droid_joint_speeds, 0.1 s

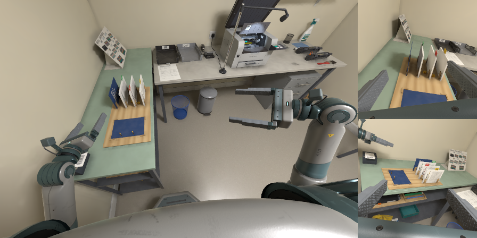R joints 2 31 37 139 -80 88 -34, 430 -284 379, 51 80 -30, 86 -49 17, 128. L joints -15 15 16 140 23 -50 -160, 535 349 255, 98 -3 -22, 5 -94 33, 128. Torso joints 820. Base. Head -8 53. Camera 126 -19 737, 60 -8 -80, -14 -99 -1

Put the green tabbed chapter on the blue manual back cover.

[0.00, 0.00, 0.00, -0.02, 0.00, 0.00, -0.02, 0.00, 0.01, -0.01, -0.01, 0.00, -0.02, -0.01, 0.00, 0.00, 0.000, 0.000, -0.008, 0.01, 0.00, 0.00]
